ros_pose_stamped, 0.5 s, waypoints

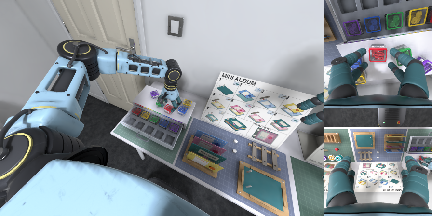R 356 -221 1231, 0 0 -100, 0 100 0, 112, tips 19 -66 131, 19 66 131, -19 66 131, -19 -66 131. L 493 179 914, 0 0 -100, 16 99 0, 49, tips 19 32 130, 19 -33 131, -19 -32 131, -19 33 131. Base. Head 27 52. Camera 120 34 1402, 55 28 -79, 45 -89 0
right_pose: {position: {x: 0.3563, y: -0.2206, z: 1.2313}, orientation: {x: 0.000, y: -1.000, z: 0.000, w: 0.001}}
right_gripper: {position: 0.1117}
right_thumb: {thumb_x: 0.0186, thumb_y: -0.0659, thumb_z: 0.1311}
right_index: {index_x: 0.0186, index_y: 0.0658, index_z: 0.1312}
right_middle: {middle_x: -0.0186, middle_y: 0.0658, middle_z: 0.1312}
right_ring: {ring_x: -0.0186, ring_y: -0.0657, ring_z: 0.1312}
left_pose: {position: {x: 0.4926, y: 0.1788, z: 0.9144}, orientation: {x: -0.082, y: -0.997, z: -0.001, w: 0.001}}
left_gripper: {position: 0.0488}
left_thumb: {thumb_x: 0.0187, thumb_y: 0.0323, thumb_z: 0.1305}
left_index: {index_x: 0.0186, index_y: -0.0327, index_z: 0.1306}
left_middle: {middle_x: -0.0186, middle_y: -0.0324, middle_z: 0.1308}
left_ring: {ring_x: -0.0186, ring_y: 0.0325, ring_z: 0.1308}
base: {forward: 0.0000, left: 0.0000, turn_left: 0.000}
head: {pan: 0.470, tilt: 0.908}

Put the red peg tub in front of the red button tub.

right_pose: {position: {x: 0.3564, y: -0.2201, z: 1.2314}, orientation: {x: 0.000, y: -1.000, z: 0.000, w: 0.000}}
right_index: {index_x: 0.0186, index_y: 0.0657, index_z: 0.1312}
right_middle: {middle_x: -0.0186, middle_y: 0.0657, middle_z: 0.1312}
left_pose: {position: {x: 0.4937, y: 0.1795, z: 0.8965}, orientation: {x: -0.081, y: -0.997, z: -0.001, w: 0.000}}
left_gripper: {position: 0.0252}
left_thumb: {thumb_x: 0.0187, thumb_y: 0.0192, thumb_z: 0.1286}
left_index: {index_x: 0.0186, index_y: -0.0133, index_z: 0.1272}
left_middle: {middle_x: -0.0186, middle_y: -0.0127, middle_z: 0.1275}
left_ring: {ring_x: -0.0186, ring_y: 0.0133, ring_z: 0.1275}
base: {forward: 0.0001, left: 0.0000, turn_left: 0.000}
head: {pan: 0.470, tilt: 0.895}
